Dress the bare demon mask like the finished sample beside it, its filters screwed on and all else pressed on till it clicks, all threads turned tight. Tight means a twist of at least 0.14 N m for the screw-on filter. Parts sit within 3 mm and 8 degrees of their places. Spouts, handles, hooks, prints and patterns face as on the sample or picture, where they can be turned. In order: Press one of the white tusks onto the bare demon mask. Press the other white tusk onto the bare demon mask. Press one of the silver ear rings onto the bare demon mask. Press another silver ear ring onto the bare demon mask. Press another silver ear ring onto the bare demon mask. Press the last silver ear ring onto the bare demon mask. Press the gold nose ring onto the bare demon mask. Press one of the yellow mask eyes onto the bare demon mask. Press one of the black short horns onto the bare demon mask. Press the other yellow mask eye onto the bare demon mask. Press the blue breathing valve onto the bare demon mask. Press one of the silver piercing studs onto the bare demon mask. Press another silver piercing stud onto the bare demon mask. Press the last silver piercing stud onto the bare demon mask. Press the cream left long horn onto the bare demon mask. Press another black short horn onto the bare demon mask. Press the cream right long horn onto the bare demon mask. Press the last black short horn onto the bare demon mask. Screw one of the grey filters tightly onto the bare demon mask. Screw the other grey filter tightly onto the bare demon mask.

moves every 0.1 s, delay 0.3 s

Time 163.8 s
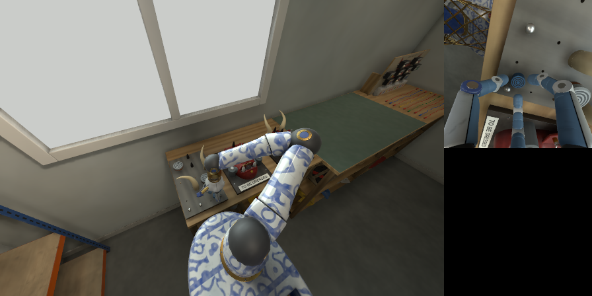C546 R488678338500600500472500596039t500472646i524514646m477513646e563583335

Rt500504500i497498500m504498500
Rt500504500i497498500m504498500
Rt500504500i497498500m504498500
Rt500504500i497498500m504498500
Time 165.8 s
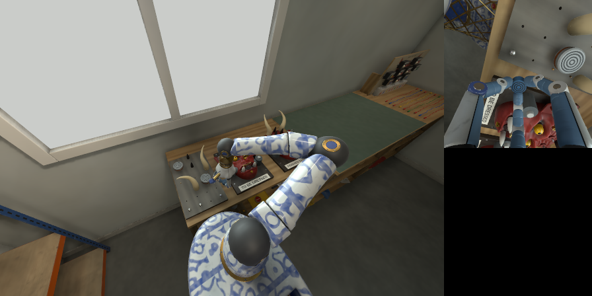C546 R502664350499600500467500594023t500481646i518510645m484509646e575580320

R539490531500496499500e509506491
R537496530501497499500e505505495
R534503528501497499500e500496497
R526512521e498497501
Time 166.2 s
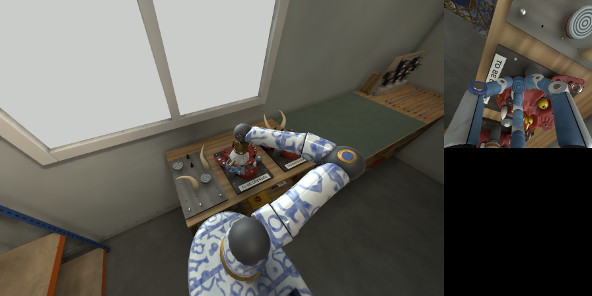C546 R520657364499600499460500592023t500481646i518510645m484509646e583583312

R517517514501499499500
R509517508501499499500
R503512503
R500506501
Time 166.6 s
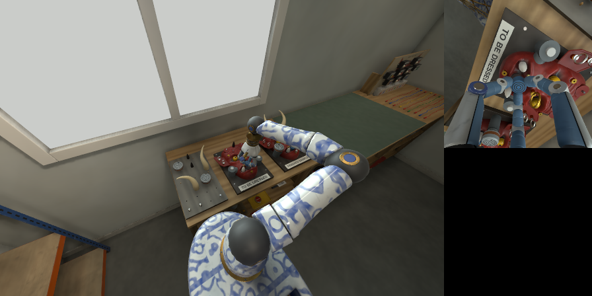C546 R533660375499600500457500590023t500481646i518510645m484509646e583584312

R499502500500500500500
hold
R500500500
R500501499
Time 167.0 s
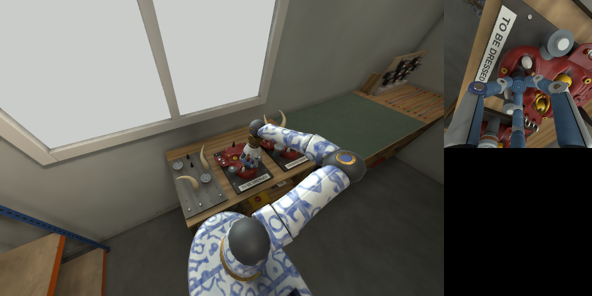C546 R534664376500600500456500590023t500481646i518510645m484509646e583585313

R500502499
R499503499499500500500
R499504499
R499505499e497495501
R500504500e495490501
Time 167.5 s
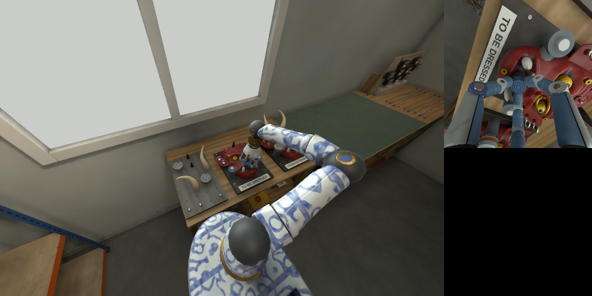C546 R534665376499600500456500590023t500481646i518510645m484509646e583585313

R500502500e495491501
R500501500
R500502500
hold
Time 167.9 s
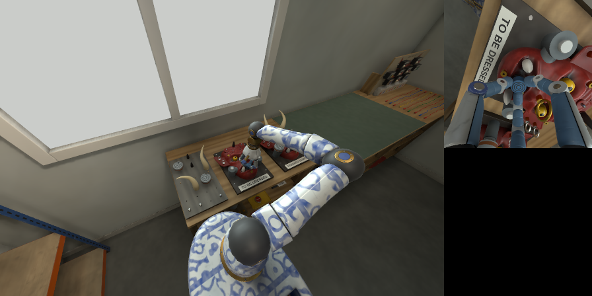C546 R534666376500600499456501590023t500481646i518510645m484509646e582584313

Ri492495497m510495495
hold
hold
R500500500
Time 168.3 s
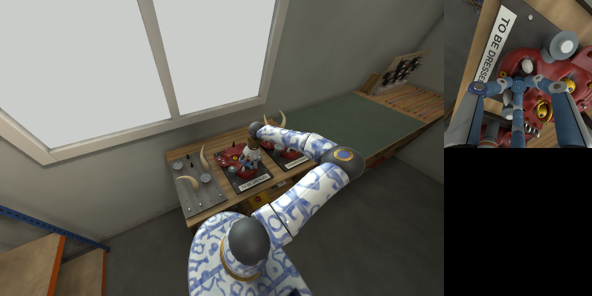C546 R534667376500600499456500590023t500481646i518510645m484509646e582582314

hold
hold
hold
Rt500505498i494497498m506497498
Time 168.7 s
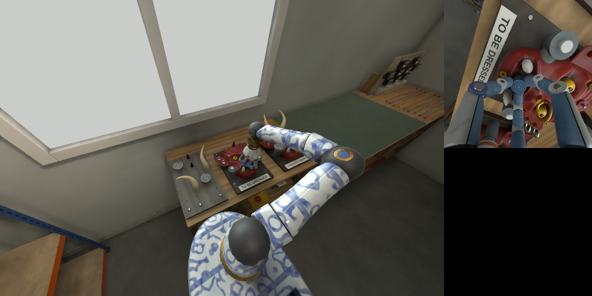C546 R534666376500600499456501590023t500481646i519510646m485509645e582582313

Rt500501500i499499500m501499500
Rt500499500i501500500m499500500
Rt500498500i501501500m499501500
Ri501501500
Rm499500500
R500499500
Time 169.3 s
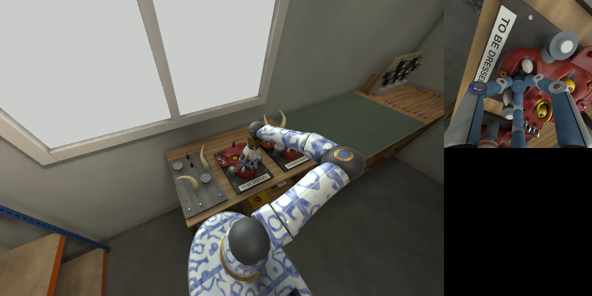C546 R534666376499600499456501590026t500480646i520511646m483510646e582582313

R500495500
R501493500t500504500i497499500m503498500
R501492500501500500500i496498500
R500493501t500504500
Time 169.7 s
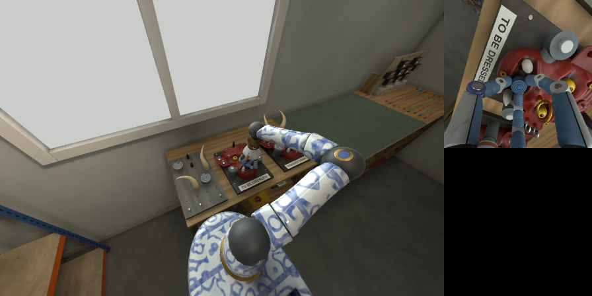C546 R534666376499600499456501590028t500479646i520511646m482510646e582582313

Rt500504500i496498500m503498500
Rt500504500i496498500m503498500
Rt500504500i496498500m503498500
Rt500504500i496498500m504498500
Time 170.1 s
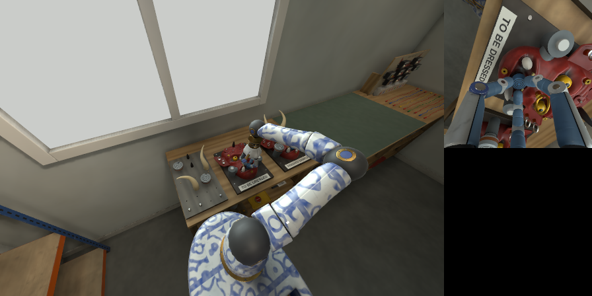C546 R534663376499600500456500590020t500483646i517510646m485509646e581581312

Rt500504500i496498500
Rt500502500i496498500m504498500
R500501500t500499500i501500500m504498500
R501502500m504498500
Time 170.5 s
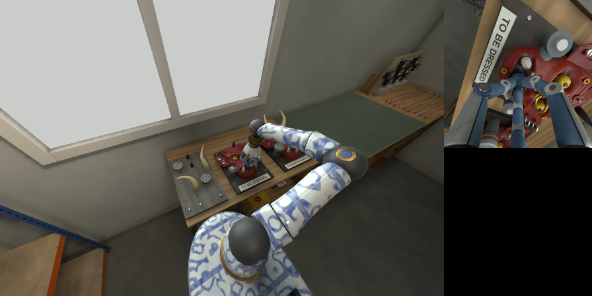C546 R534663376499600500456500590012t500488646i513508647m488507646e581581312

R501503500m504498500
R500505500m504497500
R499507500t500504498i494496497m504497497
R499509500t500506497i491496496m505496496
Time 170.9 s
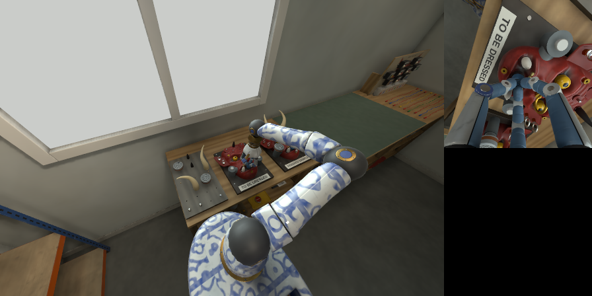C546 R534664376499600500456500590008t500488647i513508647m493505646e582581312

R500511500
R501511501
R502511502i492496497
hold
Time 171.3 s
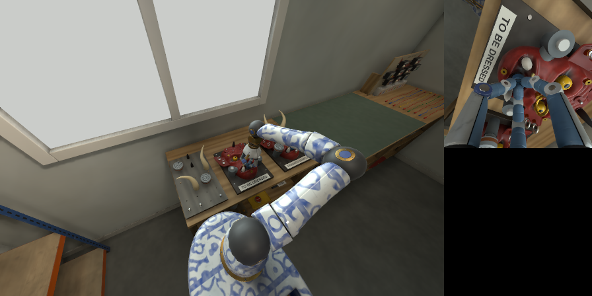C546 R534665376499600500456500590005t500487646i513507646m498502644e582582314

R502510503t500508497i490495496m502499499
Ri489494495m503498498
Rt500509497i488494495m504497498
R503510503t500510496i487493494m504497497
